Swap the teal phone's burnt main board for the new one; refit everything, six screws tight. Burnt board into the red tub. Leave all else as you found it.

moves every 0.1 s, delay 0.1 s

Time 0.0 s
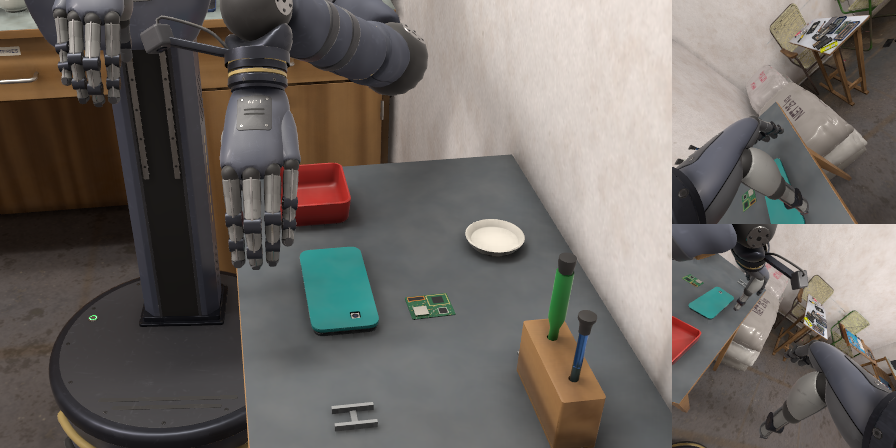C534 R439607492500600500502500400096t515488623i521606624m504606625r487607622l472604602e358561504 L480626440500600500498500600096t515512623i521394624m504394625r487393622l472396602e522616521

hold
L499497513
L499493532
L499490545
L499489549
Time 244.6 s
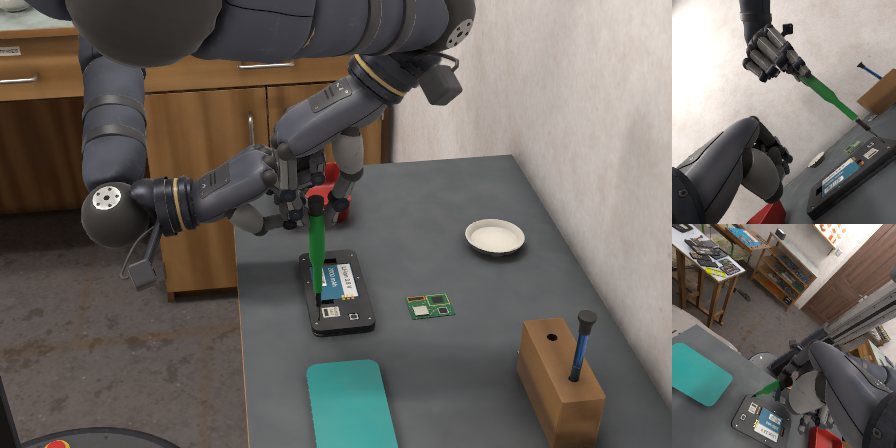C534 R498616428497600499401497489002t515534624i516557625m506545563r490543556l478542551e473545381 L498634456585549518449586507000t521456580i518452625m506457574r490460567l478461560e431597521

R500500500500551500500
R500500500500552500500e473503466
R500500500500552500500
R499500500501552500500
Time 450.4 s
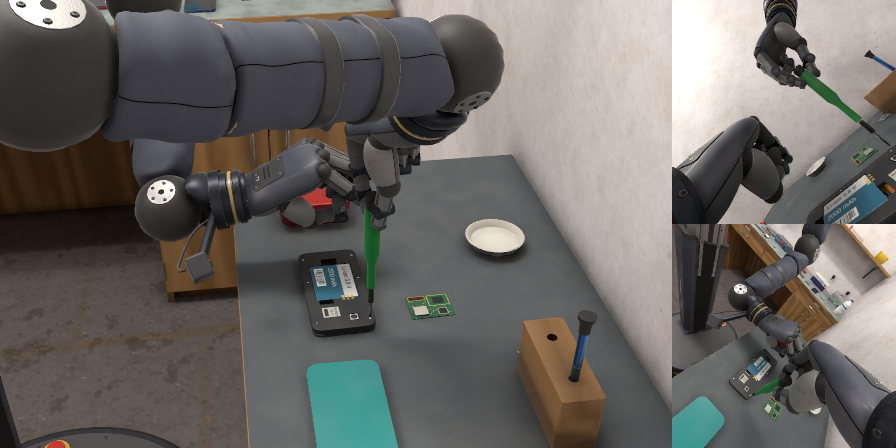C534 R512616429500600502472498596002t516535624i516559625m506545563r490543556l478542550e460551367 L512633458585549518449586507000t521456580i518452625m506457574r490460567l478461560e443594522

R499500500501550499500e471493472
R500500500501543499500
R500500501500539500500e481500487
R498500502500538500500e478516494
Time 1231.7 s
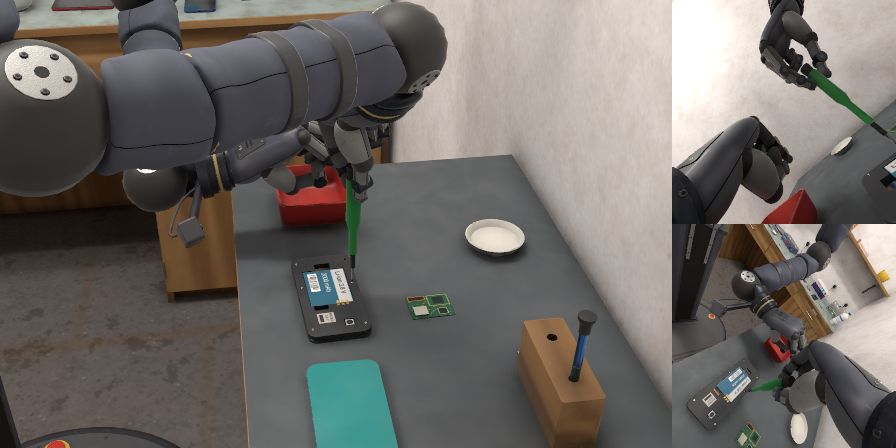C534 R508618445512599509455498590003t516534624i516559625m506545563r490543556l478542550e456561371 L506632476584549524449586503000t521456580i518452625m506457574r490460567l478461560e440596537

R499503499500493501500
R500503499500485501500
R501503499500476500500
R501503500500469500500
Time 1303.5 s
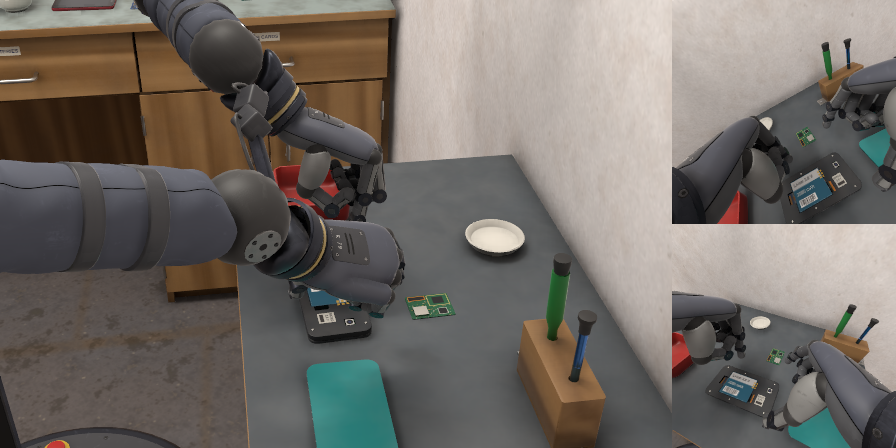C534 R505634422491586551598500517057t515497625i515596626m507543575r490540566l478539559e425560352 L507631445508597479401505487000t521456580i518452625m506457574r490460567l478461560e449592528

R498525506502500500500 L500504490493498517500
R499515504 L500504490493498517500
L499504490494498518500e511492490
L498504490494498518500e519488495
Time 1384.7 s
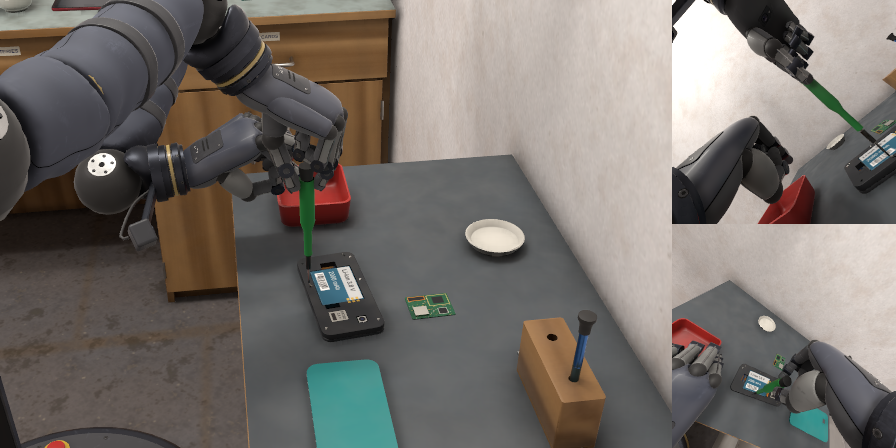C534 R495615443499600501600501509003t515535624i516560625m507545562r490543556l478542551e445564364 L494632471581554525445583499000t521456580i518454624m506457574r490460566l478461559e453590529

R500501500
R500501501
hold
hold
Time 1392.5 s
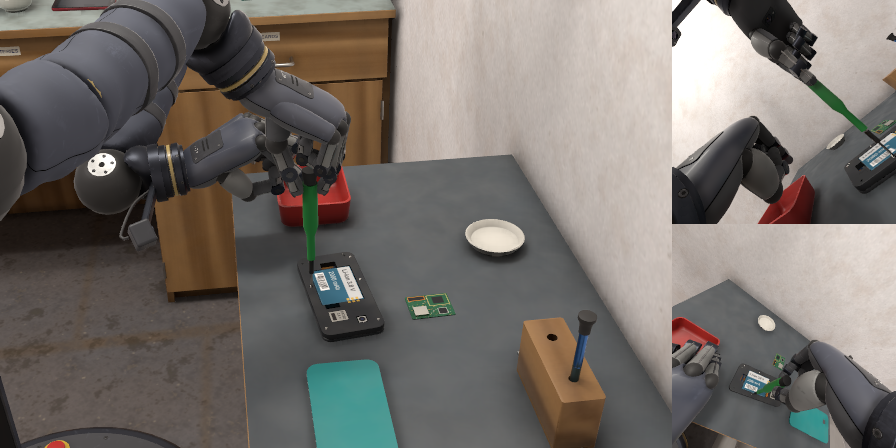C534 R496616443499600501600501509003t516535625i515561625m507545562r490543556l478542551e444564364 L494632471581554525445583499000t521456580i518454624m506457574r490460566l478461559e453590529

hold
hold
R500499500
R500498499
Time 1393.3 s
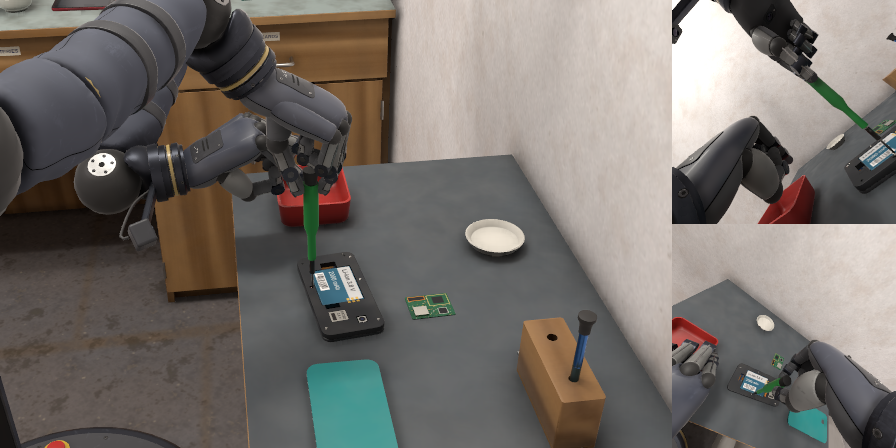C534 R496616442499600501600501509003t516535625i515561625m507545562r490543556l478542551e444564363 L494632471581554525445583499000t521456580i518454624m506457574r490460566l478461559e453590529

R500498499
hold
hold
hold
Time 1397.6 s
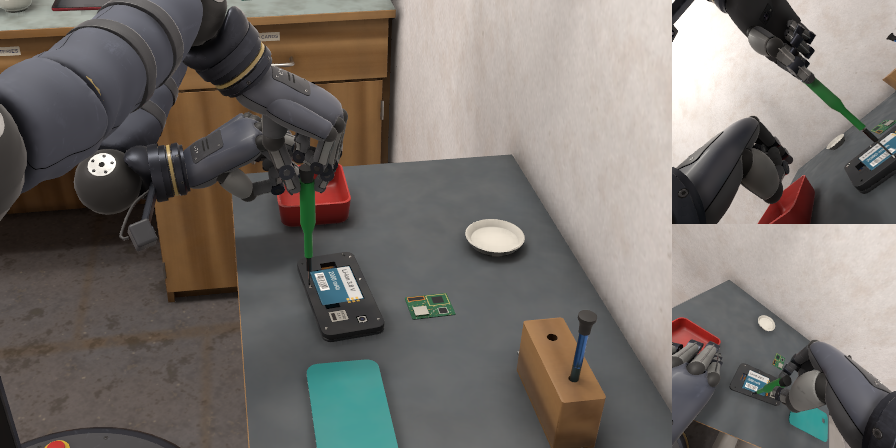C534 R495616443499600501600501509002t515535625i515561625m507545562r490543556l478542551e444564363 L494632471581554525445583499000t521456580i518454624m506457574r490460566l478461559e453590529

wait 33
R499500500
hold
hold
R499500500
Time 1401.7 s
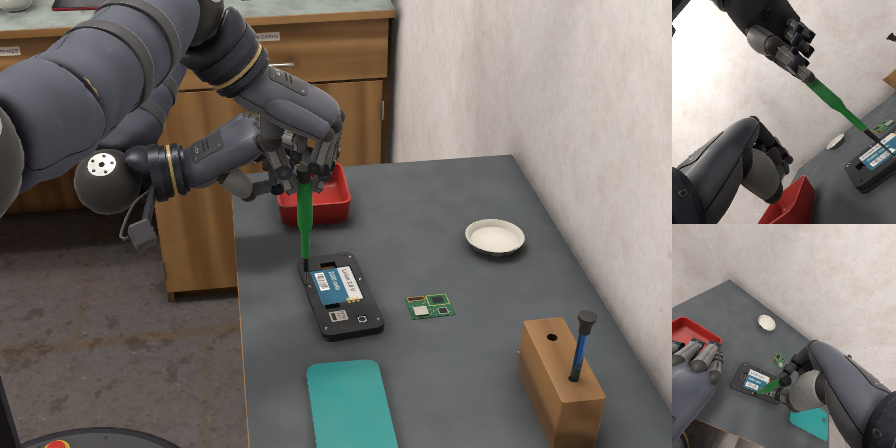C534 R495616443499600501600501509003t515535625i515561625m507545562r490543556l478542551e444564363 L494632471581554525445583499000t521456580i518454624m506457574r490460566l478461559e453590529

hold
R501500500
hold
R501499501
R501499501
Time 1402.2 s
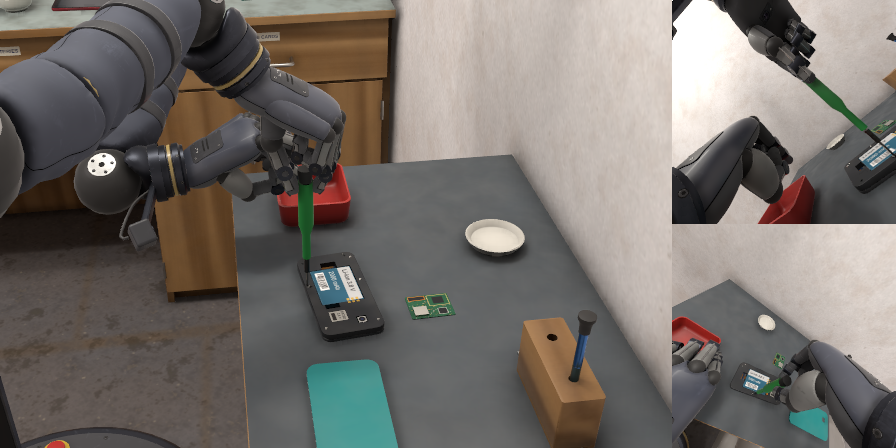C534 R495616443499600501600501509003t515535625i515561625m507545562r490543556l478542551e444564363 L494632471581554525445583499000t521456580i518454624m506457574r490460566l478461559e453590529

hold
hold
hold
R501499500
hold
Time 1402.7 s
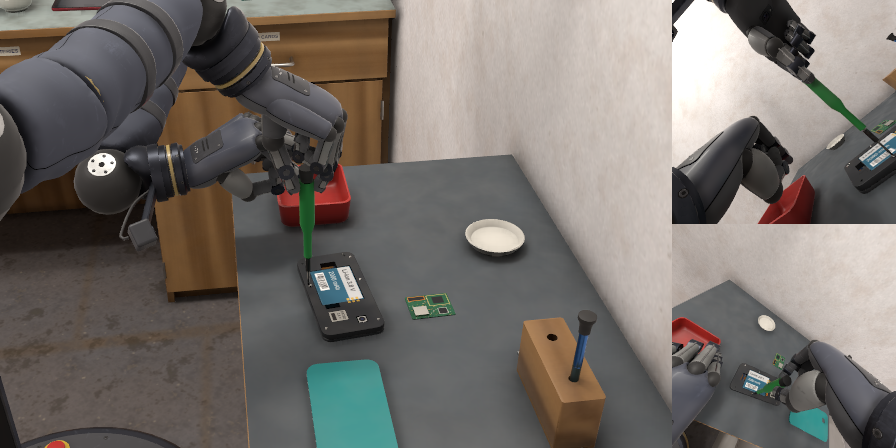C534 R495616443499600501600501509003t515535625i515561625m507545562r490543556l478542551e444564363 L494632471581554525445583499000t521456580i518454624m506457574r490460566l478461559e453590529

R502499499
R504499498
R504499497
R503500498
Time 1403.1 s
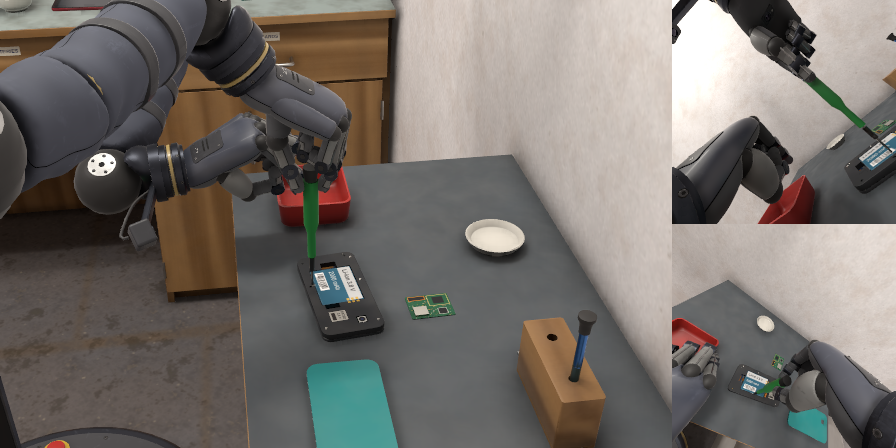C534 R497615442499600501600501510003t515535625i515561625m507545562r490543556l478542551e445563363 L494632471581554525445583499000t521456580i518454624m506457574r490460566l478461559e453590529

R502501499
hold
R500501500
hold
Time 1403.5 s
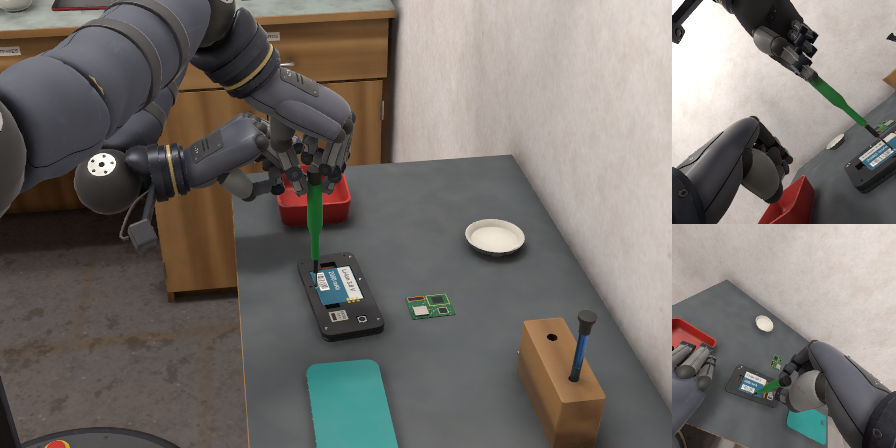C534 R497615442499600501600501509003t515535625i515561625m507545562r490543556l478542551e445563363 L494632471581554525445583499000t521456580i518454624m506457574r490460566l478461559e453590529

hold
hold
R499500500
hold
R499500500
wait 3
R499500500
hold
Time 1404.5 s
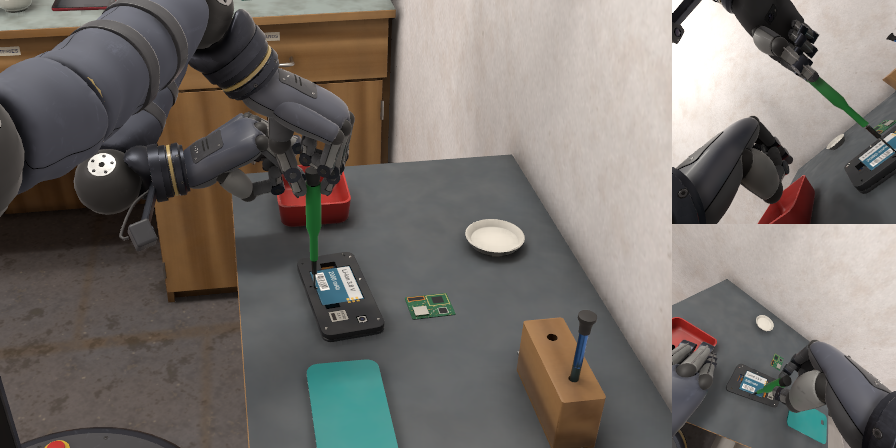C534 R497616442499600501600501509003t515535625i515561625m507545562r490543556l478542551e444563363 L494632471581554525445583499000t521456580i518454624m506457574r490460566l478461559e453590529

R498500499
R497500499
R496500499
R497500499
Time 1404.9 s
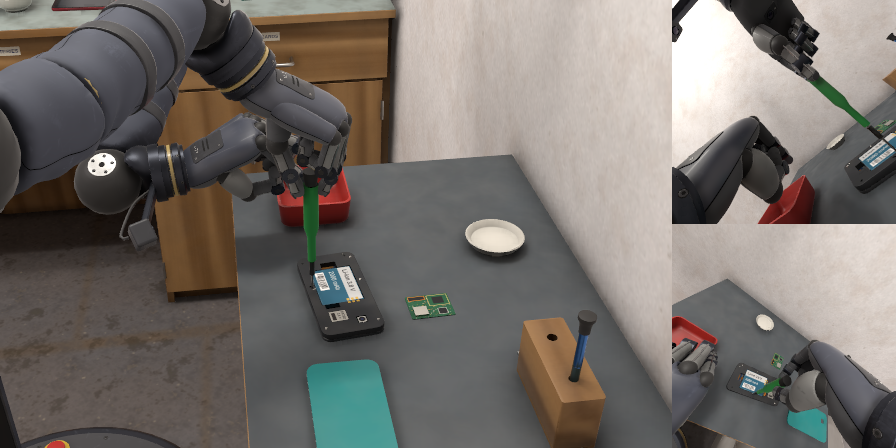C534 R496616442499600501600501509003t515535625i515561625m507545562r490543556l478542551e444563362 L494632471581554525445583499000t521456580i518454624m506457574r490460566l478461559e453590529

R498500500
hold
hold
hold
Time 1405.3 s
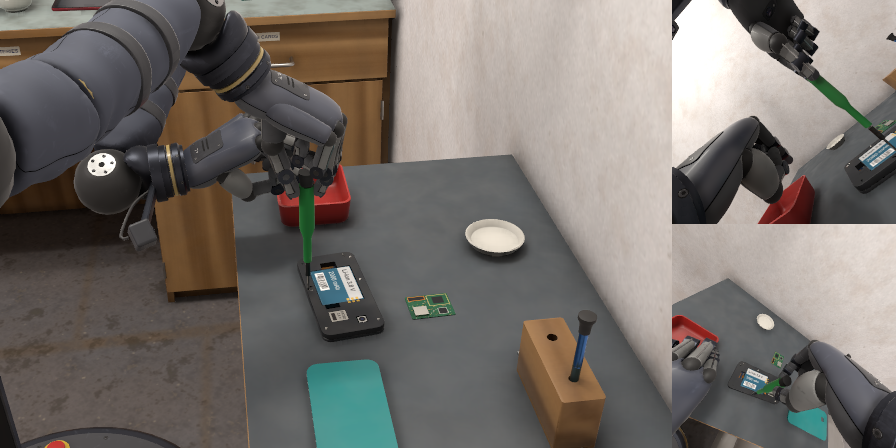C534 R495616441499600501600501509003t515535625i515561625m507545562r490543556l478542551e443563362 L494632471581554525445583499000t521456580i518454624m506457574r490460566l478461559e453590529

hold
hold
hold
hold
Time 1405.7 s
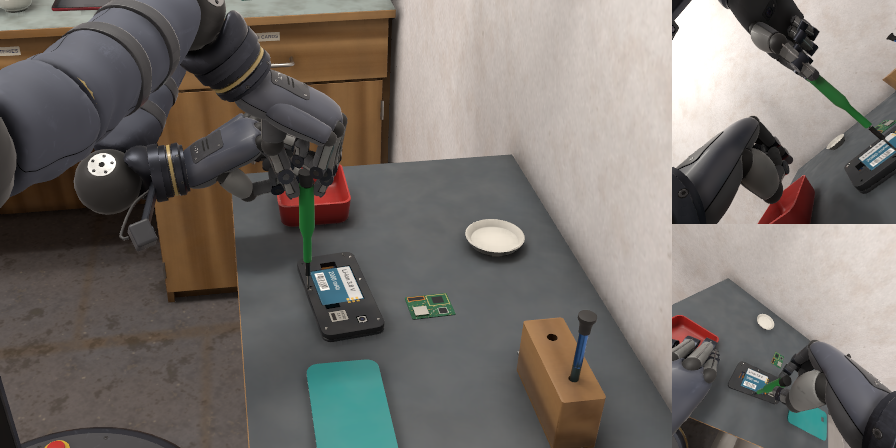C534 R495616441499600501600501509003t515535625i515561625m507545562r490543556l478542551e443563362 L494632471581554525445583499000t521456580i518454624m506457574r490460566l478461559e453590529

hold
hold
hold
hold
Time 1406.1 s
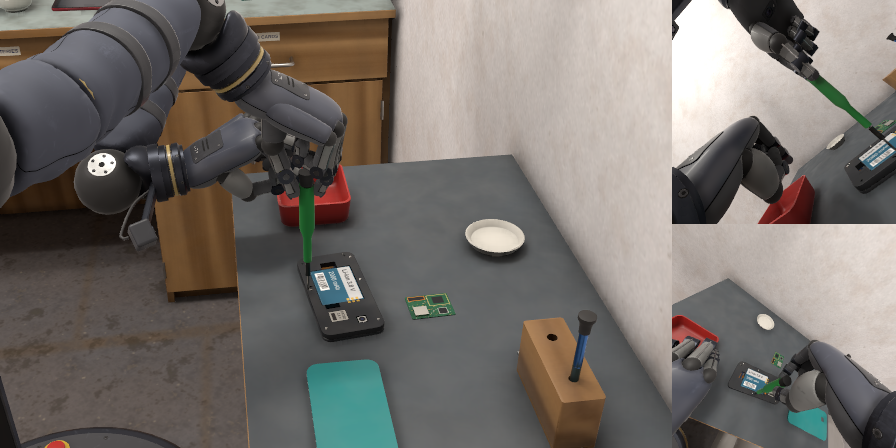C534 R495616441499600501600501509003t515535625i515561625m507545562r490543556l478542551e443563362 L494632471581554525445583499000t521456580i518454624m506457574r490460566l478461559e453590529

hold
hold
hold
hold
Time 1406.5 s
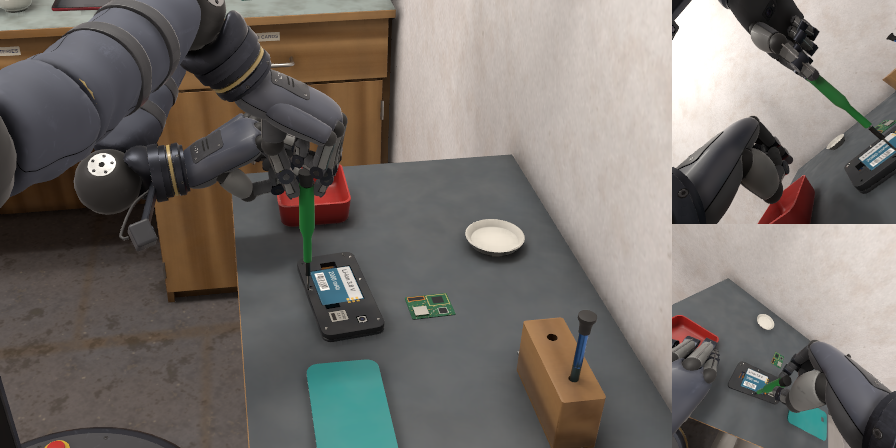C534 R495616441499600501600501509003t515535625i515561625m507545562r490543556l478542551e443563362 L494632471581554525445583499000t521456580i518454624m506457574r490460566l478461559e453590529

hold
hold
hold
hold
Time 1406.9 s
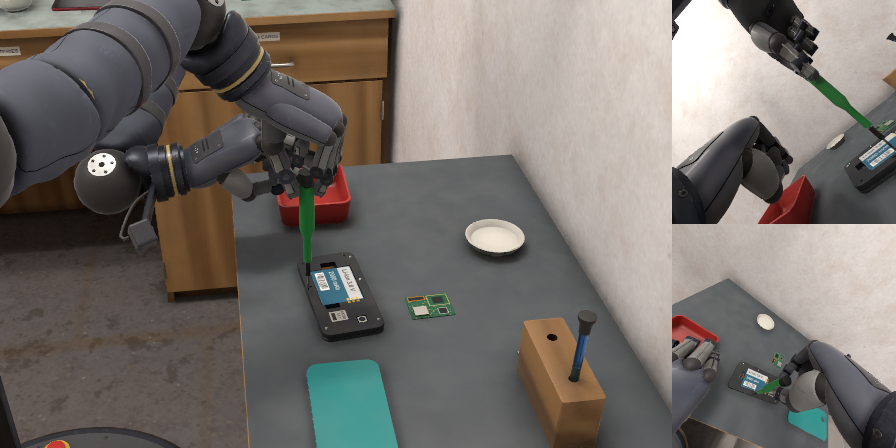C534 R495616441499600501600501509003t515535625i515561625m507545562r490543556l478542551e443563362 L494632471581554525445583499000t521456580i518454624m506457574r490460566l478461559e453590529

R500499500
hold
R501498500
R501497501
R500497501
R499498502
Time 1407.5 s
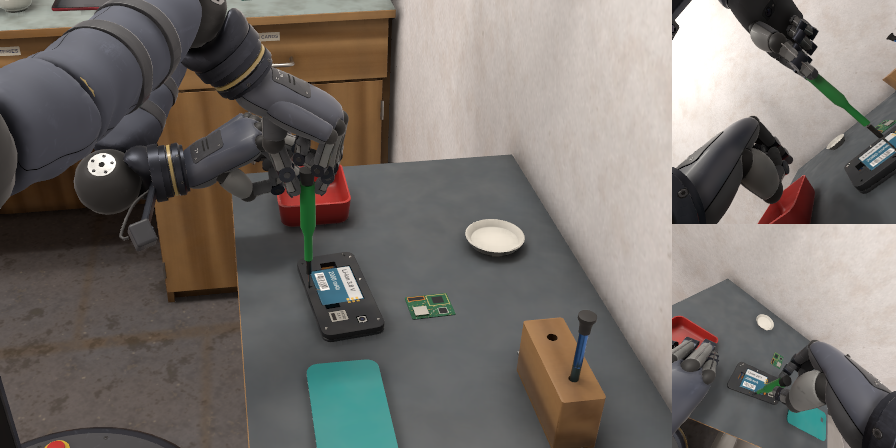C534 R495615441499600501600501509003t515535625i515561625m507545562r490543556l478542551e444563362 L494632471581554525445583499000t521456580i518454624m506457574r490460566l478461559e453590529

R499499503
R499500503
R499500503
R500500502
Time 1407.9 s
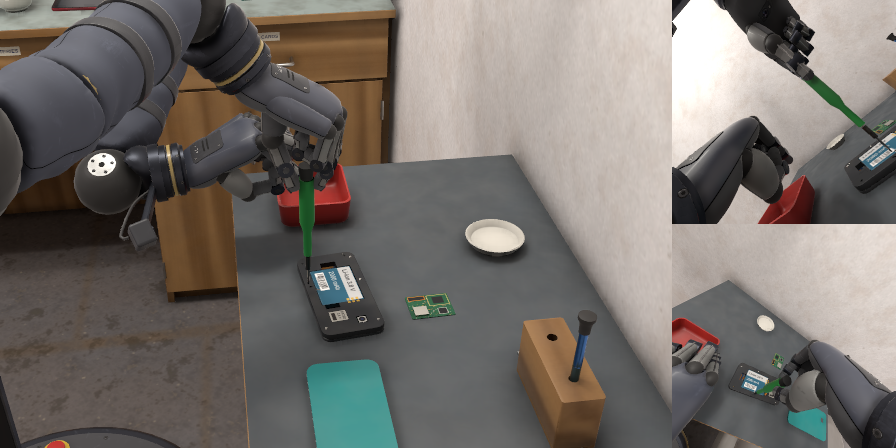C534 R495615442499600501600501509003t515535625i515561625m507545562r490543556l478542551e444564363 L494632471581554525445583499000t521456580i518454624m506457574r490460566l478461559e453590529

hold
hold
hold
R502500499
R505501497
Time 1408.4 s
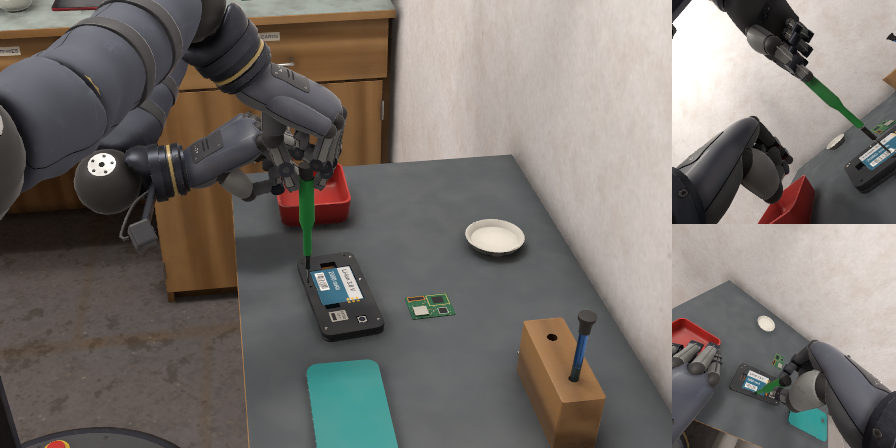C534 R495615443499600501600501509003t515535625i515561625m507545562r490543556l478542551e444564363 L494632471581554525445583499000t521456580i518454624m506457574r490460566l478461559e453590529

R505501497
R503502498
R501502499e501497499
R500502499
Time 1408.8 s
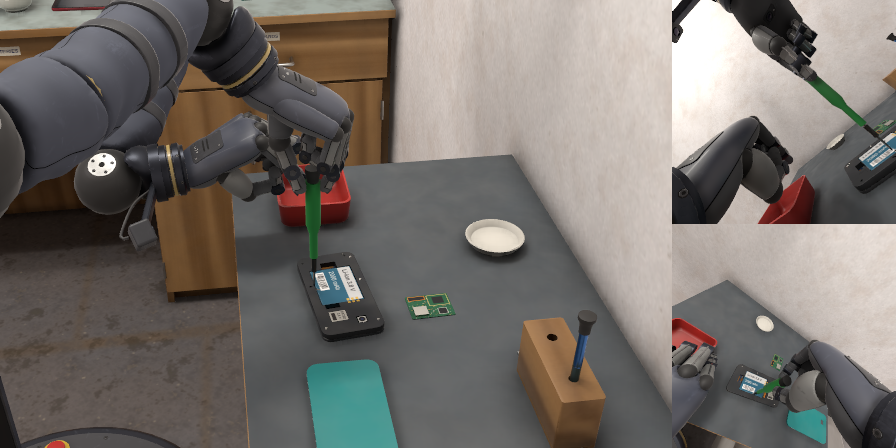C534 R497615442499600501600501509003t515535625i515561625m507545562r490543556l478542551e444563363 L494632471581554525445583499000t521456580i518454624m506457574r490460566l478461559e453590529

hold
hold
hold
hold
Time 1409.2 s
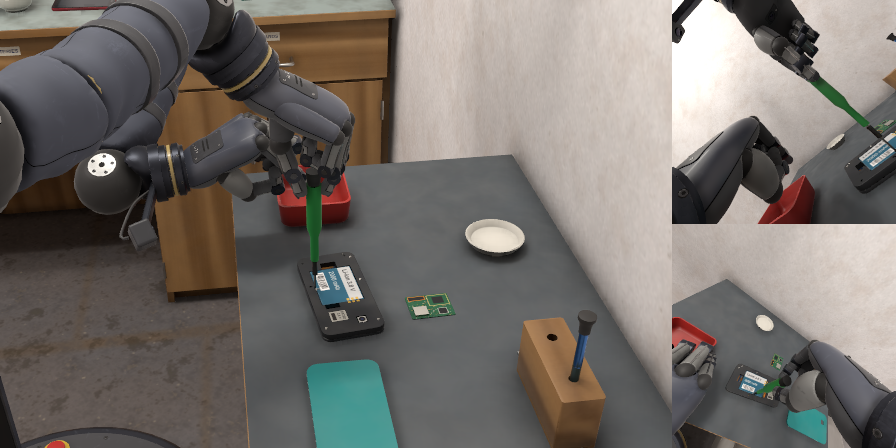C534 R497616442499600501600501509003t515535625i515561625m507545562r490543556l478542551e444563363 L494632471581554525445583499000t521456580i518454624m506457574r490460566l478461559e453590529

hold
hold
hold
hold
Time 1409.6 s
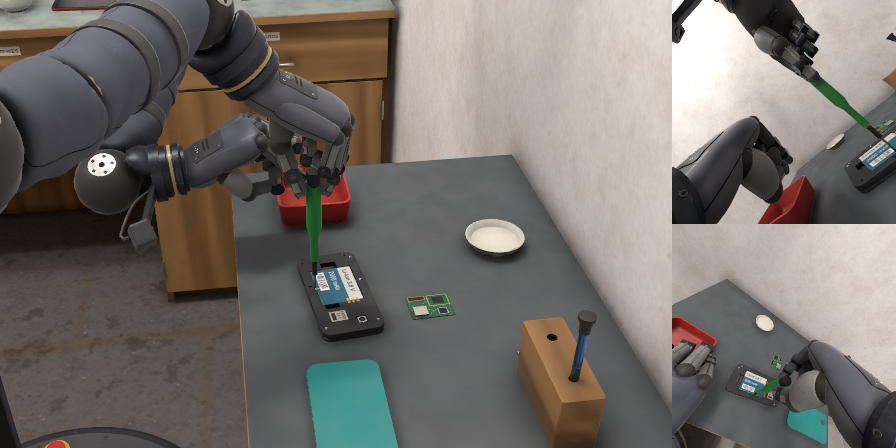C534 R497616442499600501600501509003t515535625i515561625m507545562r490543556l478542551e444563363 L494632471581554525445583499000t521456580i518454624m506457574r490460566l478461559e453590529

hold
hold
hold
hold
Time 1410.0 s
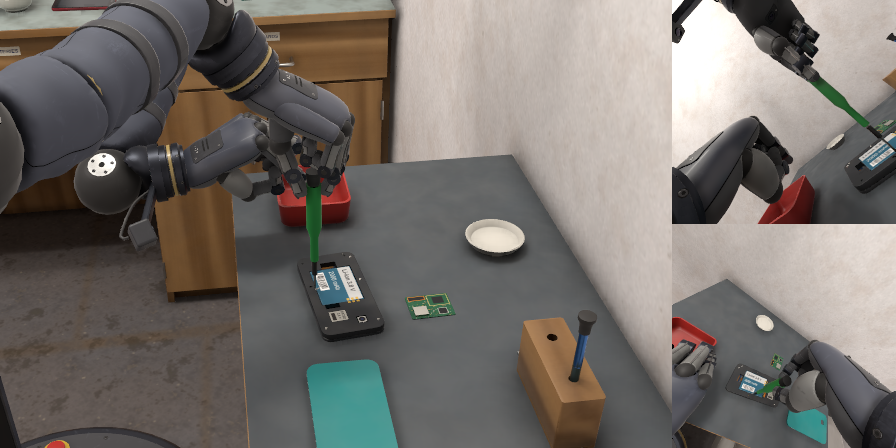C534 R497616442499600501600501509003t515535625i515561625m507545562r490543556l478542551e444563363 L494632471581554525445583499000t521456580i518454624m506457574r490460566l478461559e453590529

hold
hold
hold
hold
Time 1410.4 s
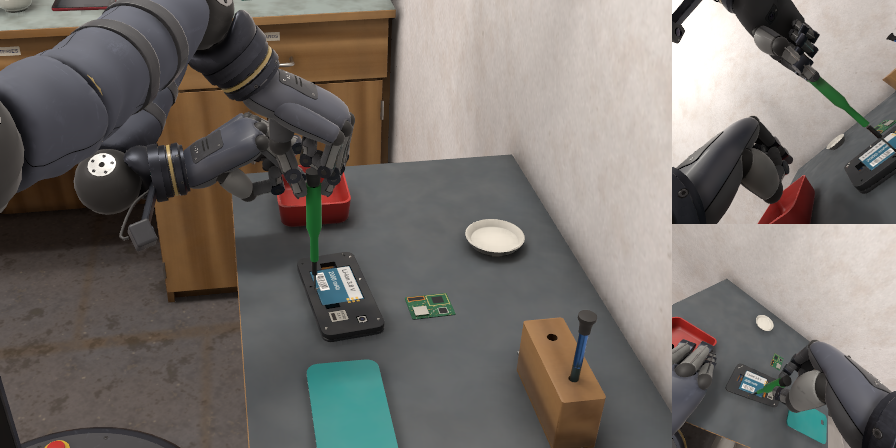C534 R497616442499600501600501509003t515535625i515561625m507545562r490543556l478542551e444563363 L494632471581554525445583499000t521456580i518454624m506457574r490460566l478461559e453590529

R500500501
hold
hold
hold
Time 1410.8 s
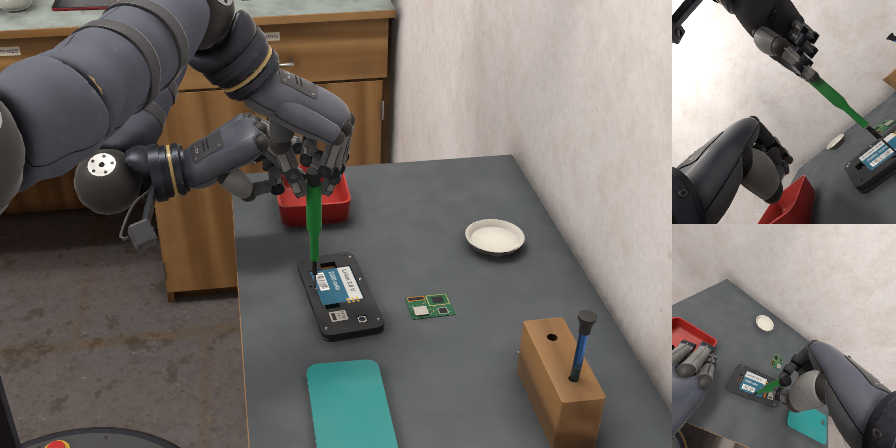C534 R497616442499600501600501509003t515535625i515561625m507545562r490543556l478542551e445563363 L494632471581554525445583499000t521456580i518454624m506457574r490460566l478461559e453590529

hold
hold
hold
hold
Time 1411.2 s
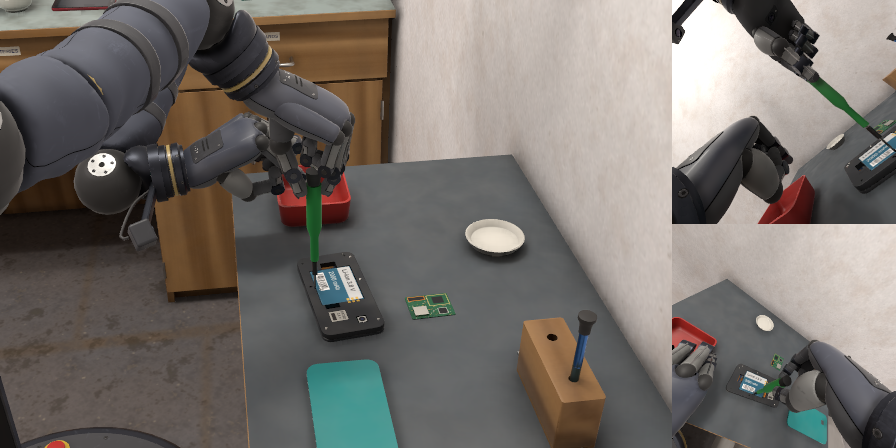C534 R497616442499600501600501509003t515535625i515561625m507545562r490543556l478542551e445563363 L494632471581554525445583499000t521456580i518454624m506457574r490460566l478461559e453590529

hold
hold
hold
R500499500
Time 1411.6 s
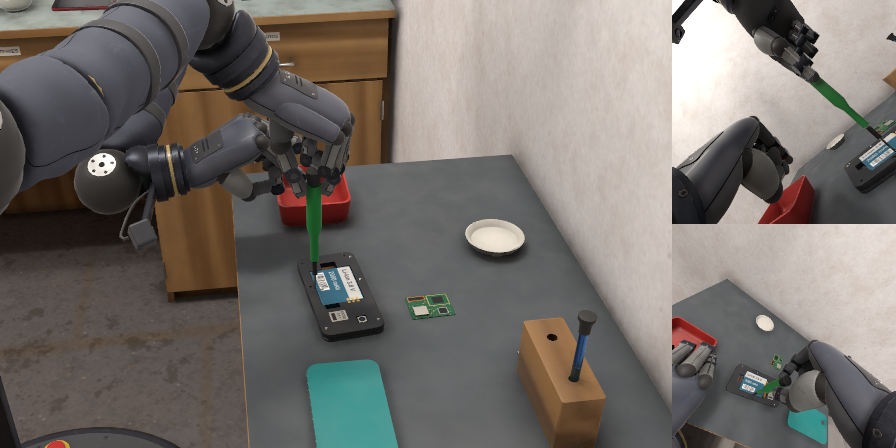C534 R497616442499600501600501509003t515535625i515561625m507545562r490543556l478542551e445563363 L494632471581554525445583499000t521456580i518454624m506457574r490460566l478461559e453590529

hold
R500499500
R500499500
R500498500
R500498500
R500498500
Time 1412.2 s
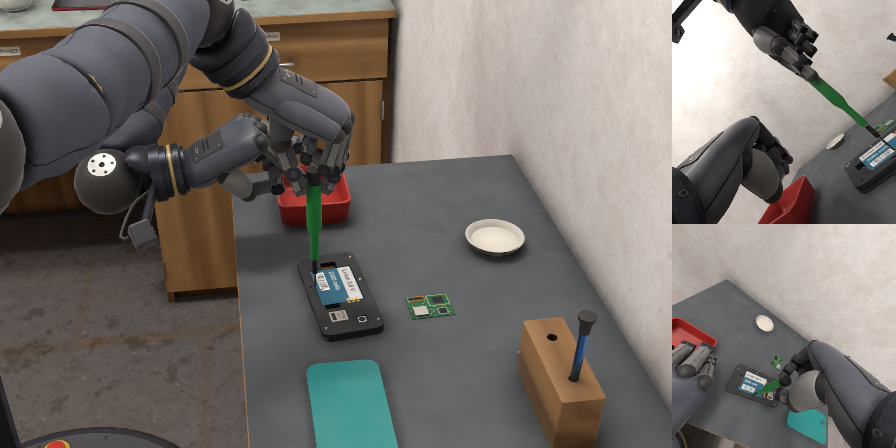C534 R497615442499600501600501509003t515535625i515561625m507545562r490543556l478542551e445563363 L494632471581554525445583499000t521456580i518454624m506457574r490460566l478461559e453590529

hold
hold
hold
R501500499
R502501498
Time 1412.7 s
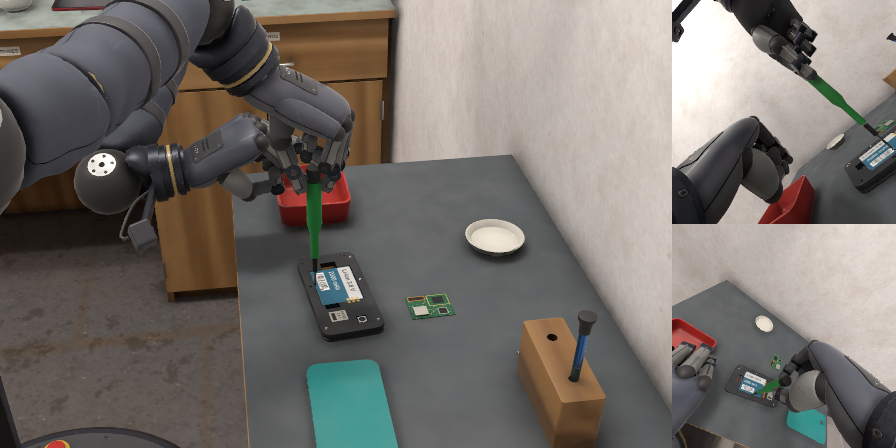C534 R497615442499600501600501509003t515535625i515561625m507545562r490543556l478542551e445563363 L494632471581554525445583499000t521456580i518454624m506457574r490460566l478461559e453590529

hold
R501501500
hold
hold
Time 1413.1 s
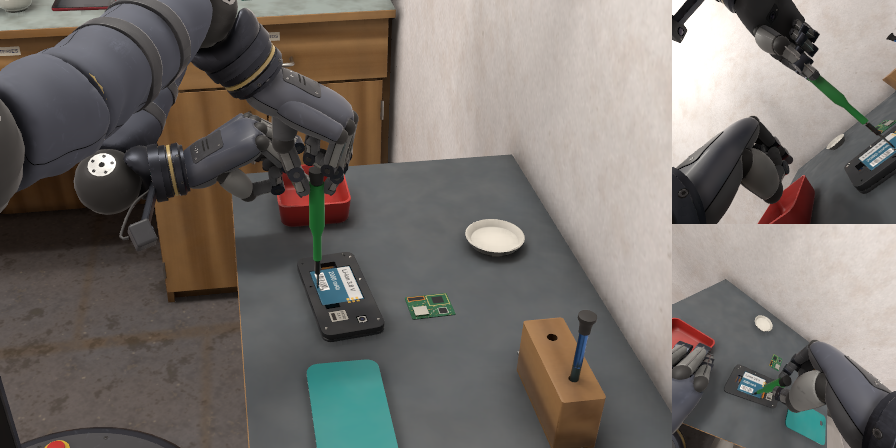C534 R498615441499600501600501509003t515535625i515561625m507545562r490543556l478542551e445562362 L494632471581554525445583499000t521456580i518454624m506457574r490460566l478461559e453590529

hold
R500501500
hold
hold
R500500501
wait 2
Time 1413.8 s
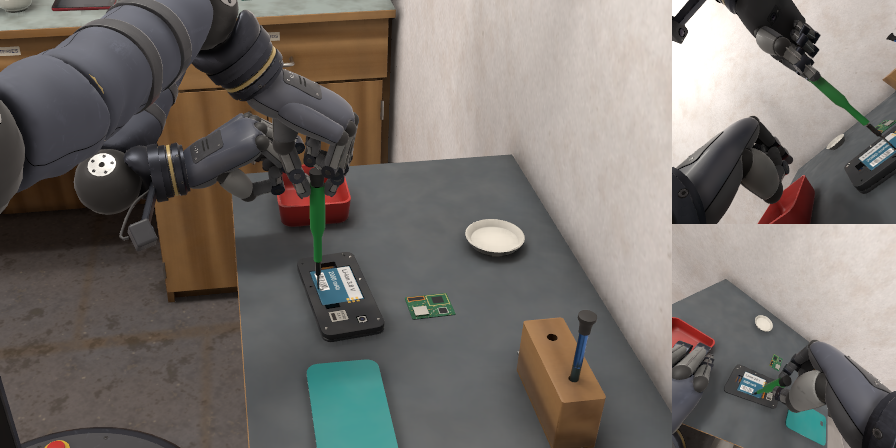C534 R498616441499600501600501509003t515535625i515561625m507545562r490543556l478542551e445563363 L494632471581554525445583499000t521456580i518454624m506457574r490460566l478461559e453590529

hold
hold
hold
hold
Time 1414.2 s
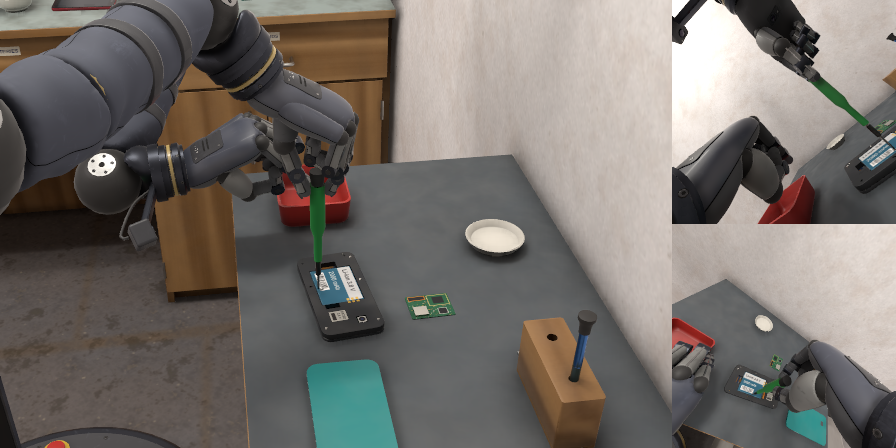C534 R498616441499600501600501509003t515535625i515561625m507545562r490543556l478542551e445563363 L494632471581554525445583499000t521456580i518454624m506457574r490460566l478461559e453590529

hold
hold
hold
hold
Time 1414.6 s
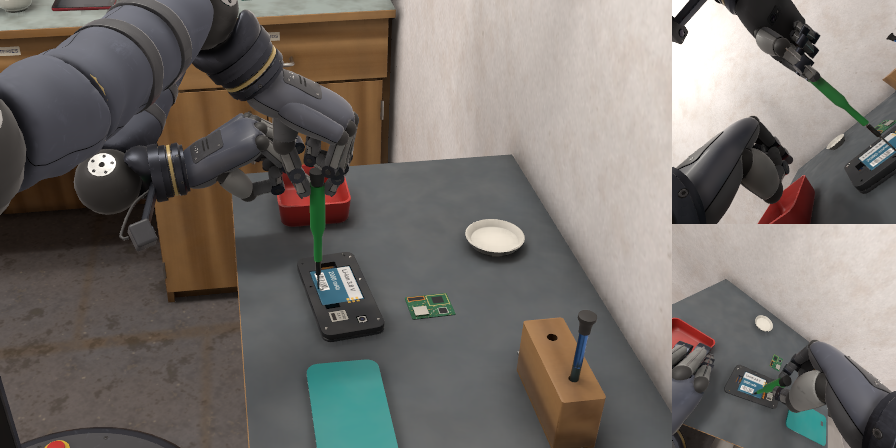C534 R498616441499600501600501509003t515535625i515561625m507545562r490543556l478542551e445563363 L494632471581554525445583499000t521456580i518454624m506457574r490460566l478461559e453590529

hold
R501500500
hold
hold
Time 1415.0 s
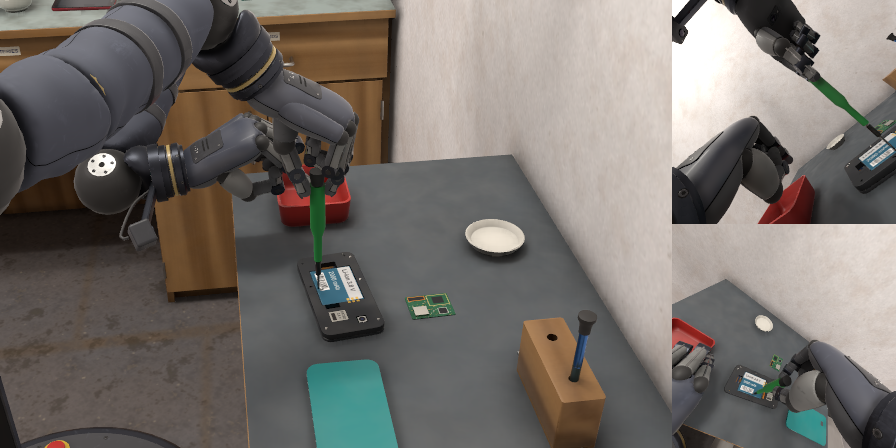C534 R498616441499600501600501509003t515535625i515561625m507545562r490543556l478542551e445563363 L494632471581554525445583499000t521456580i518454624m506457574r490460566l478461559e453590529

hold
hold
hold
hold
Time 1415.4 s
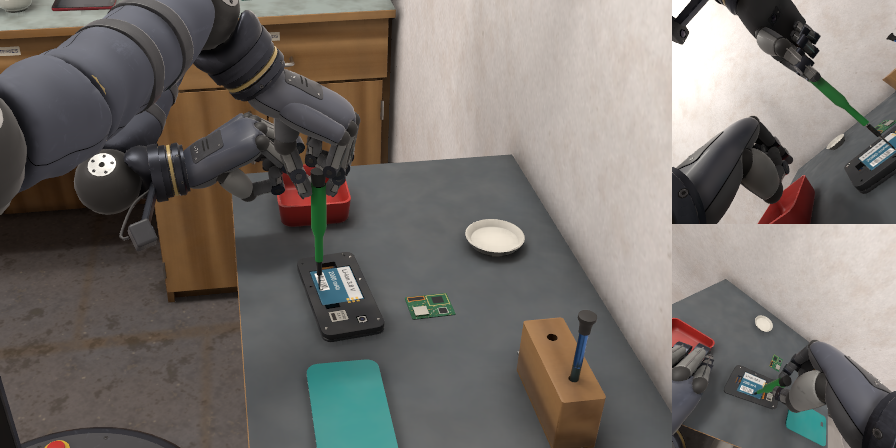C534 R498616441499600501600501509003t515535625i515561625m507545562r490543556l478542551e445563363 L494632471581554525445583499000t521456580i518454624m506457574r490460566l478461559e453590529

hold
hold
hold
hold
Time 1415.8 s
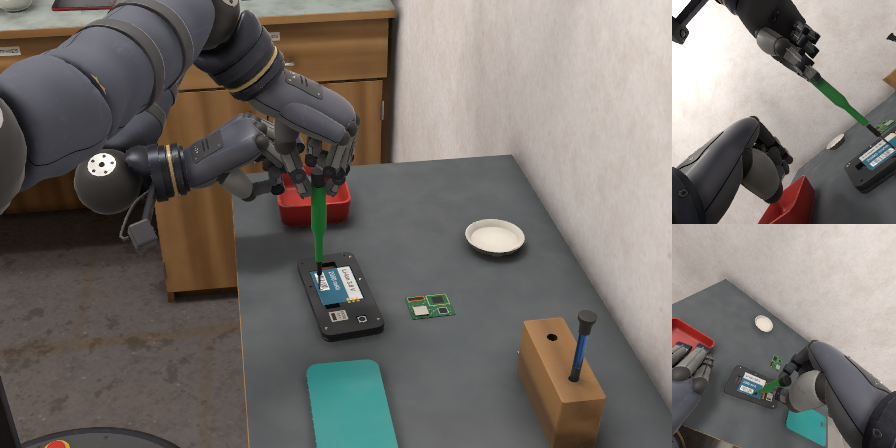C534 R498616441499600501600501509003t515535625i515561625m507545562r490543556l478542551e445563363 L494632471581554525445583499000t521456580i518454624m506457574r490460566l478461559e453590529

hold
hold
hold
hold
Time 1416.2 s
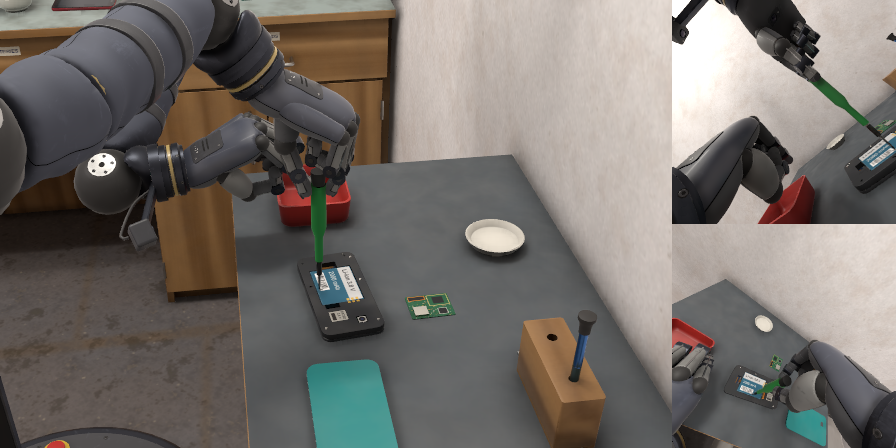C534 R498616441499600501600501509003t515535625i515561625m507545562r490543556l478542551e445563363 L494632471581554525445583499000t521456580i518454624m506457574r490460566l478461559e453590529

hold
hold
hold
R500499501
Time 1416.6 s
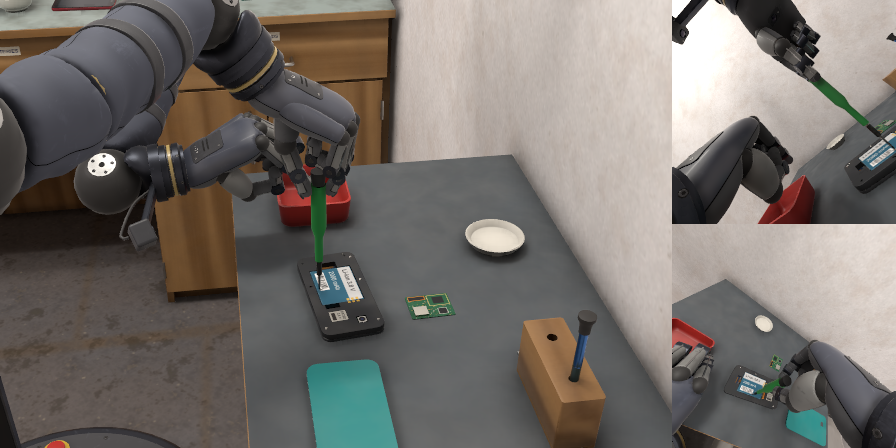C534 R498616441499600501600501509003t515535625i515561625m507545562r490543556l478542551e445563363 L494632471581554525445583499000t521456580i518454624m506457574r490460566l478461559e453590529

hold
R501499500
hold
hold
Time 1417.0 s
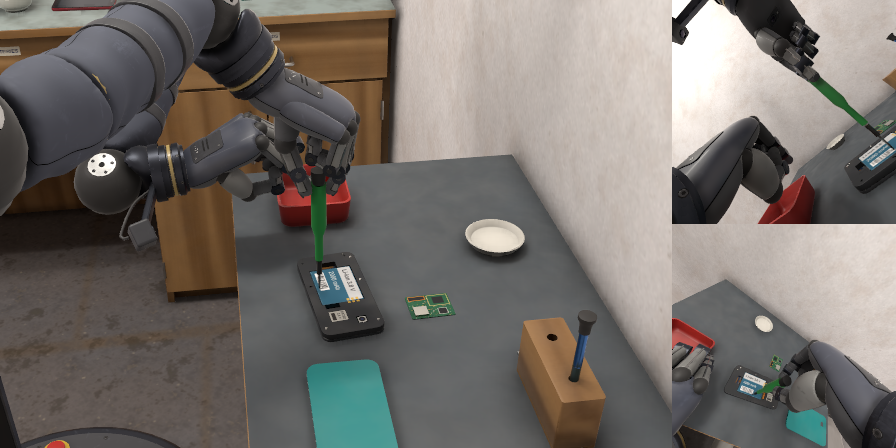C534 R498616442499600501600501509003t515535625i515561625m507545562r490543556l478542551e445563363 L494632471581554525445583499000t521456580i518454624m506457574r490460566l478461559e453590529

hold
R500499500
R500499501
R500498501
hold
R500498500
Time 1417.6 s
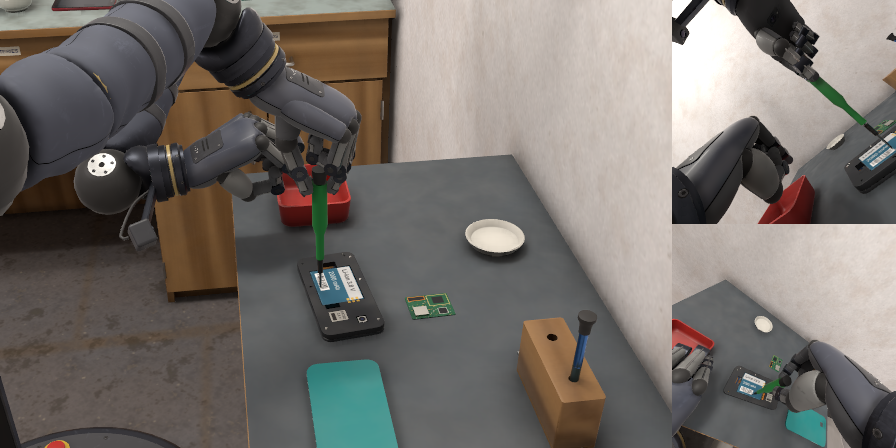C534 R498615442499600501600501509003t515535625i515561625m507545562r490543556l478542551e445563363 L494632471581554525445583499000t521456580i518454624m506457574r490460566l478461559e453590529

hold
R500499500
hold
hold
R503500503498501503500
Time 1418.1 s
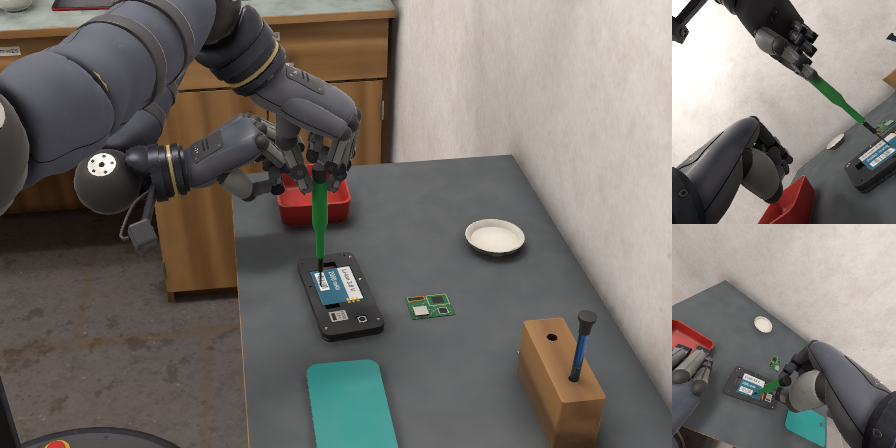C534 R499615442499600501600501509003t515535625i515561625m507545562r490543556l478542551e445562363 L494632471581554525445583499000t521456580i518454624m506457574r490460566l478461559e453590529

R506499507496500506500
R508499508495500507500
R508500508494500507500
R507501508494500507500
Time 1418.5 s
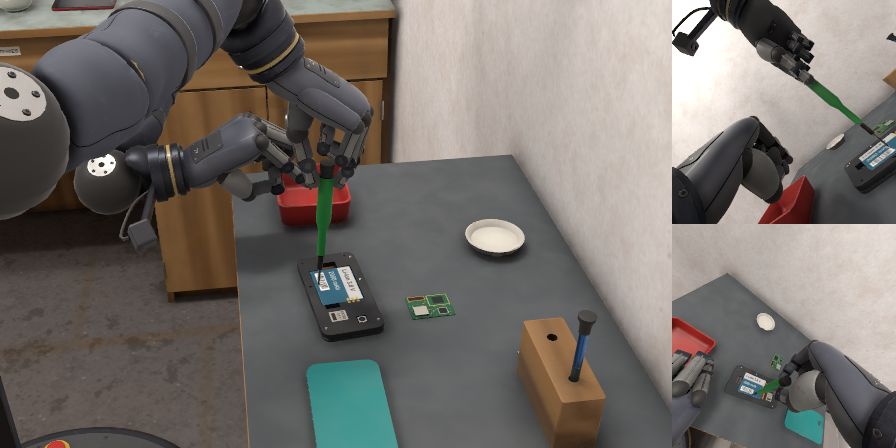C534 R501615444489599494599511509003t515535625i515561625m507545562r490543556l478542551e452563369 L494632471581554525445583499000t521456580i518454624m506457574r490460566l478461559e453590529

R506501508495500507500
R507501507495500507500
R507502507494500507500
R507502507494500507500
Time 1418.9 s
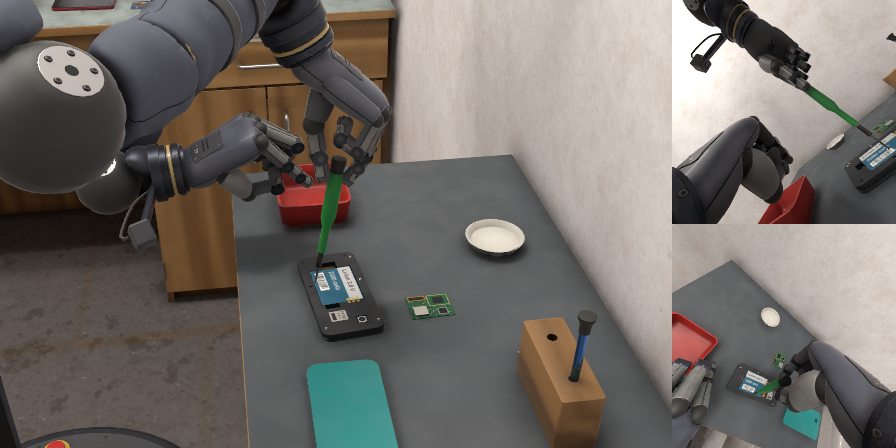C534 R503615447480597487597521508003t515535625i515561625m507545562r490543556l478542551e458563374 L494632471581554525445583499000t521456580i518454624m506457574r490460566l478461559e453590529

R506503508495500507500
R507504508495500507500
R506504507495500507500
R506505507495500507500e514496519
